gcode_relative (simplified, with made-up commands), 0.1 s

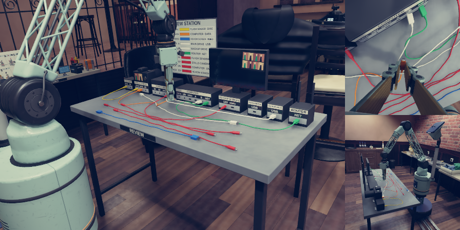R 681 26 74, -1 -1 -100, -61 -79 1, 13. Base. Camera -250 -874 466, 67 65 -36, 67 -74 -8

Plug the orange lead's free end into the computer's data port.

G91 G1 X10.6 Y7.4 Z0.1 A0.0 B-0.2 C7.7 S6.8
